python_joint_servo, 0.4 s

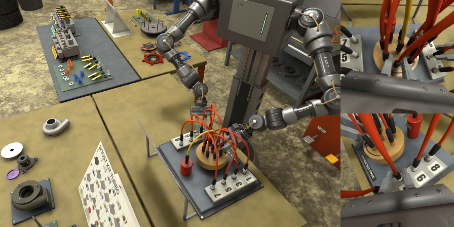R joints 61 15 -115 92 -5 -42 89, 514 35 916, 51 48 -71, 69 -73 0, 28. L joints 50 44 -86 95 -18 -20 67, 567 185 939, 51 -49 -71, -70 -72 -1, 25. Torso joints 931. Base. Camera 1336 498 1876, -57 -47 -68, -65 76 2
right.servo_j([1.071, 0.261, -2.000, 1.606, -0.084, -0.729, 1.551])
right.gripper.move(0.028)
left.servo_j([0.870, 0.776, -1.497, 1.657, -0.310, -0.350, 1.171])
left.gripper.move(0.025)
torso.move(0.931)
base.move(0.000, 0.000, 0.000)

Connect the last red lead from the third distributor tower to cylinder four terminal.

right.servo_j([1.078, 0.282, -1.997, 1.651, -0.088, -0.754, 1.550])
left.servo_j([0.855, 0.810, -1.498, 1.690, -0.296, -0.351, 1.161])
